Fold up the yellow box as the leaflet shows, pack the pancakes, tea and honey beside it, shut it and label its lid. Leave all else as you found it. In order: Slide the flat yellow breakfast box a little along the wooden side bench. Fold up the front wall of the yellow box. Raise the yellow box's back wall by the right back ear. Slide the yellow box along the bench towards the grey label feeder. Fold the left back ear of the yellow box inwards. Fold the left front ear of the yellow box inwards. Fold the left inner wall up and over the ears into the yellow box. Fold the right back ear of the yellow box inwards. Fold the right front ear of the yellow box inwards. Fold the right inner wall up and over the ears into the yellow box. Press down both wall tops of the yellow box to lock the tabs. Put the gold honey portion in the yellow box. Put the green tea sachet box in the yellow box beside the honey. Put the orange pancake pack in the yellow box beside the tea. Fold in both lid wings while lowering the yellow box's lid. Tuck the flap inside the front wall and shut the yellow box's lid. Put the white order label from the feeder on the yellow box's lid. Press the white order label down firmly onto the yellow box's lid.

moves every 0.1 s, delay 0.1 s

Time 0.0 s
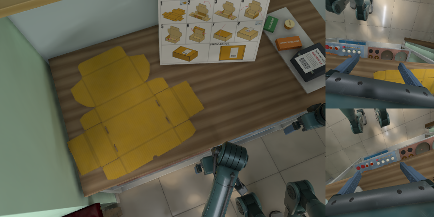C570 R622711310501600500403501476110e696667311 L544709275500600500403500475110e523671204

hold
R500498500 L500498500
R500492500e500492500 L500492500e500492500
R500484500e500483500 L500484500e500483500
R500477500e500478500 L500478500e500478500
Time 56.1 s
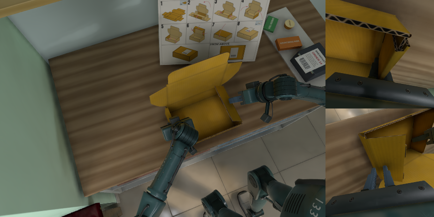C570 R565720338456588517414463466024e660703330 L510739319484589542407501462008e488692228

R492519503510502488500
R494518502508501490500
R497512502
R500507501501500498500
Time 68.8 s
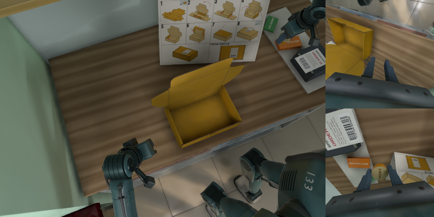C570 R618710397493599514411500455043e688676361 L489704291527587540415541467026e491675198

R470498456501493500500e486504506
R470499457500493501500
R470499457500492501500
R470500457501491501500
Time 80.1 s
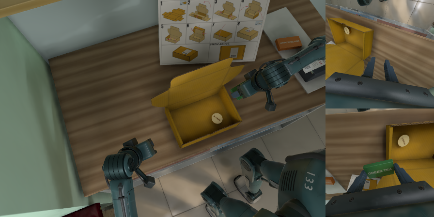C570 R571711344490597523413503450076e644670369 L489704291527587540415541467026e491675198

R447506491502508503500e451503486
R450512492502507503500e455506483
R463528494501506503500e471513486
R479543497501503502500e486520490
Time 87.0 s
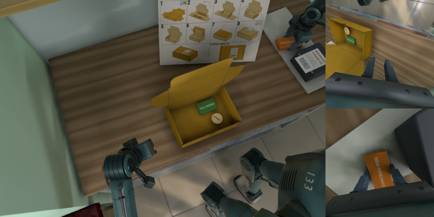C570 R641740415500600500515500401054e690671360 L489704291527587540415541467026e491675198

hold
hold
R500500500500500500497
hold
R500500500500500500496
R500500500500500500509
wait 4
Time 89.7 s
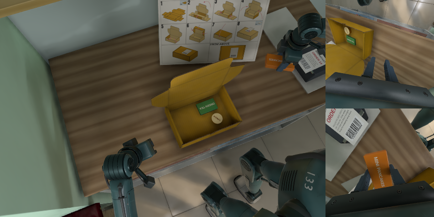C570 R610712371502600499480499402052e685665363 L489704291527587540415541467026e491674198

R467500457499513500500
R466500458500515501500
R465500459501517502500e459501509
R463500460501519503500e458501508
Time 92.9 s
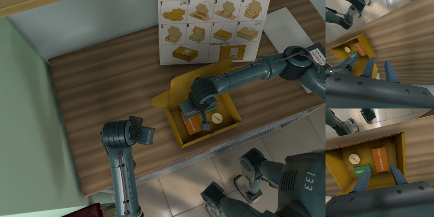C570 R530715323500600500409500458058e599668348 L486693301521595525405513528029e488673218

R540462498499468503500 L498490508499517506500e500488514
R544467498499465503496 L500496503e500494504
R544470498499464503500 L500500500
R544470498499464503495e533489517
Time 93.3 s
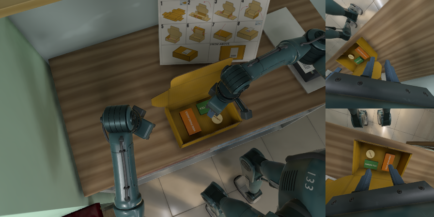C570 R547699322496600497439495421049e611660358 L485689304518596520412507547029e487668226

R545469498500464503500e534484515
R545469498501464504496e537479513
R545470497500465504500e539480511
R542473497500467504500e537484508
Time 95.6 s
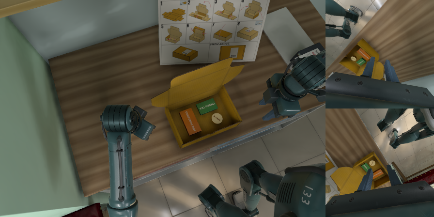C570 R577679312490599493505493400040e643649353 L486689304520596518416507554029e481668225

B481536460
B480535460
B481532462
B483529466
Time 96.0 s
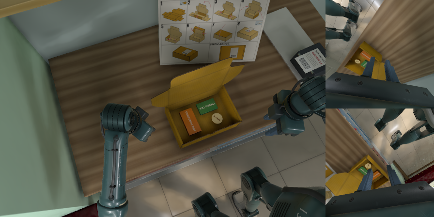C570 R578679300490599494493493400040e649649333 L487689303522596516423507564029e473668226

B486525471
B488521476
B492515483
B495508491
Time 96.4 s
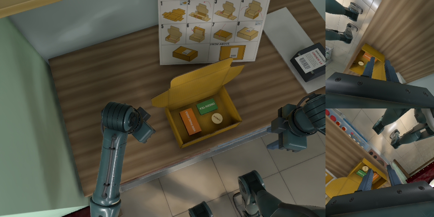C570 R579679291489599495484493402040e652649318 L488689302523596514430507571029e467668227

hold
hold
hold
hold
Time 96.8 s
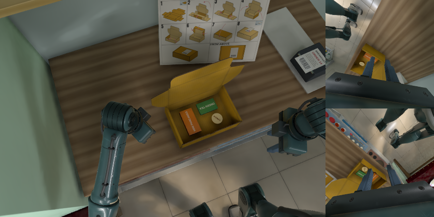C570 R579679290489599495482493402040e652649315 L488689302523596513431507572029e466668227

hold
R497501522501495501500 L507496518500507502500e508490519
R493502545501490502497 L514491537501514504500e518482538
R492504556500488502500 L517489546501517506500e526480547
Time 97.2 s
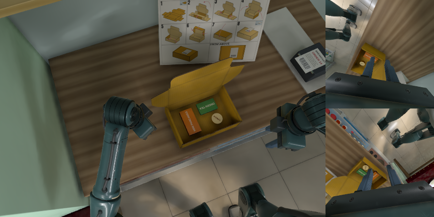C570 R578679296488599496487494401039e653650315 L490688307523597512436505577029e467667230

R492503554501487502500e499506501 L516490545500517506500e532481546
R492502552503487502500e493504501 L516490543500517505500e537480545
R492503554503488502497e490502501 L515491541500516504500
R492504555502488502500 L509494526501510503500
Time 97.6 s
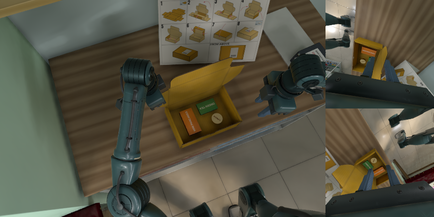C570 R574681319487599494507495400034e652653316 L497684326518598507457501590029e480658250

R491502554502488502500
R491502552502487502500 L499499500
R491503553503487502496
R492504552503489502500
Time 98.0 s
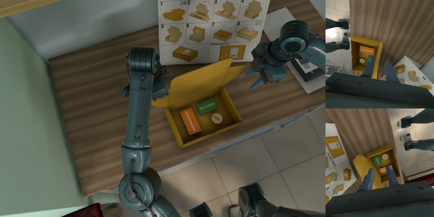C570 R570682342485599493525497403030e644654316 L498683330516598507462500593029e487655256

R492503548502490502500
R494501532502492501500
R497500514
hold
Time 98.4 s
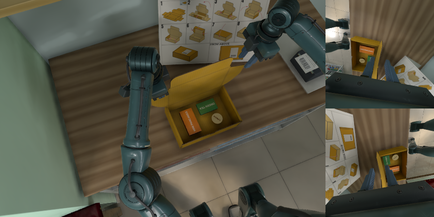C570 R568683359484598492538499407030e629651314 L498683331516598507462500593029e487655256

hold
hold
R497518502499501500494 L498519501498501500495
R496535504498501500482e498514502 L496535502498501499483
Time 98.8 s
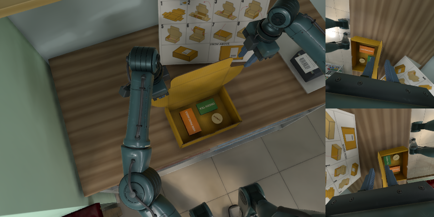C570 R568683359484598493538500407030e629651314 L499683331516598507463500593029e487655256

R497538503 L497538503
R499528501500500500470 L499529500500500500482
R500516499 L501517499
R500507500 L500507500
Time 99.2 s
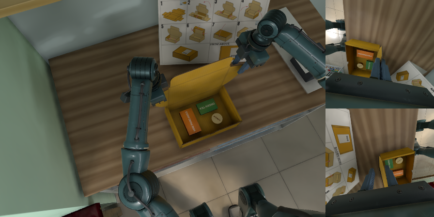C570 R567698360484598492537498407027e629657315 L498697331517598505463502593003e486662256

R500503500500501500500 L500506501499499500500
R500501500500503499500 L500506500499497500500
R500500499500507499500 L501506499500493501500
R500500497500513499500 L501506497500487501500
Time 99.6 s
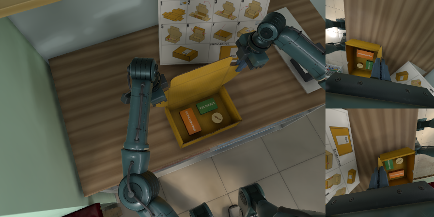C570 R567698360484598492534498406002e630659315 L498697331517598505460502592001e486662255

R501500494500520499500 L503506495499479501500
R501500491500527499500 L505506494500472501500
R500500489501533500500 L507506492501467501500e486505486
R499500487501536500500 L509507492501464501500e488504488
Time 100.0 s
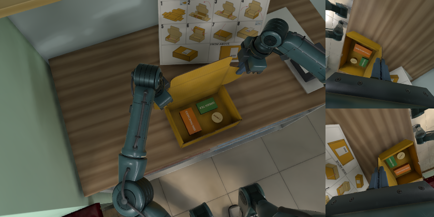C570 R567698357483599499501499400002e636660316 L500697328514598511433501574001e482665252

R497500488500537500500e512497500 L511506493501462501500
R495500489499538500500e504497500 L512506495500461501500
R494500490500538500500e499499500 L512507497501462500500
R493500489500537501500e497498500 L512507497502463501500
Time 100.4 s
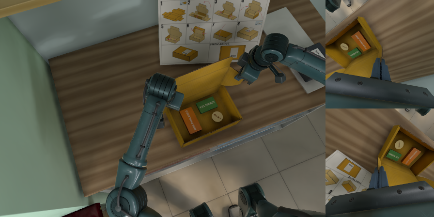C570 R566699351485598510448501414002e642660316 L504697325505598517404500527001e478666248

R493502488502536503500 L513508496505463501500
R494503486505535505500 L514509495508464502500
R496505484509532507500 L514512493513468502500
R498507484512527510500 L512514490518474503500
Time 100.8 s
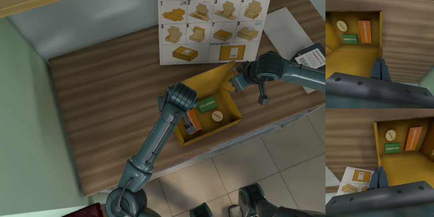C570 R563700346488596526412502452002e642660316 L510698323492596526403499475001e478668247

R501512482517518511500 L510518487522482505500
R504515482520510511500 L507521485525489507500
R507519482523503511500 L505525483526496510500
R508522483524499509500 L503527483526500513500
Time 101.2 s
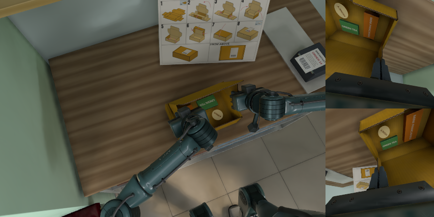C570 R564705338480579558404496472002e648665316 L515704317478581555411506455001e473675239

R507523486525497508500e512520497 L501528485525502514500
R506523489523497507500 L500527488523502513500
R504520492520497506500 L499525492520501512500
R503517494516498505512 L499520495516500509500
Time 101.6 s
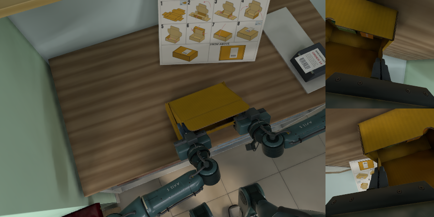C570 R567715333470548582406497467002e653675315 L517714311469550581408505462001e470686228

R501510496508498504500 L498513497510499505500
hold
hold
R499499499498499500500
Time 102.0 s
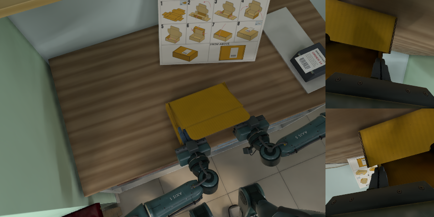C570 R568719332467536587406498466003e652681313 L518718309467537587407504463001e471691224

hold
R501499498
R507492482e502497501
R515486467497499502505e507497500
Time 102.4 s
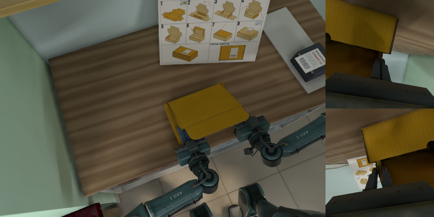C570 R568718330466537587406497465014e653681313 L517718309466537586407503462001e471692224

R523488471487494508500e540491495
R529494485477489514504e575481484
R530498495471487517500
R528500499468487516504
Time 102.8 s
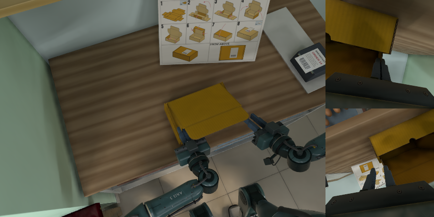C570 R579714320451550571413475458023e669676311 L517718310466537586408503462001e471692224

R523499500470489514500
R518497500474491512500e543477466
R514497501477493510500e526480476
R508496501481494510500e515485485
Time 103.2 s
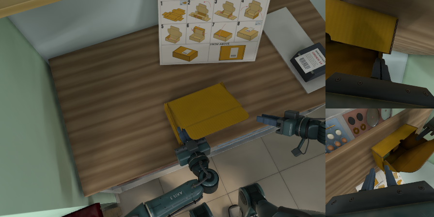C570 R588713320432563538427442464027e698666295 L517718310466537586408503462001e471692224

R503497501484495509500
R501497501485495508503
R502497501485496508504
R500496501484496509500e502506496
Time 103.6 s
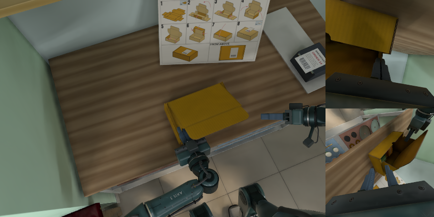C570 R590712320422560517438426475031e702661290 L517718310466537586408503462001e471692224

R496495500484495510500e500515499
R495494499484494511500e498517501
R494493499483493511500e495518504
R490491500478491514500e490521509
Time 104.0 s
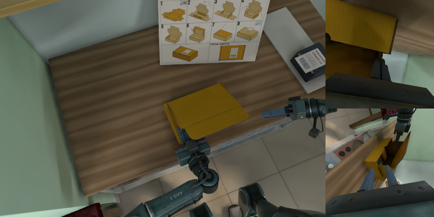C570 R589710320413549498451413491031e703666289 L517718309466537586408503462001e471692224

R486488501472489517503e482530514
R483484502469487519500e474539516
R483484501469486518500e467547515
R484484502469484516500e460550513
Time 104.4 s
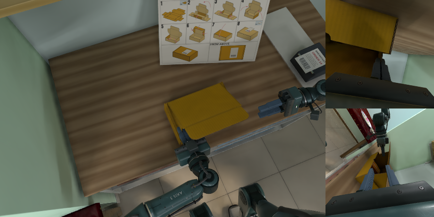C570 R583704321408519467473407523034e695678295 L517718309466537586408503462001e471692224

R486486502471482515500e454548510
R491491502481488510500e467531505
Re487512501
hold
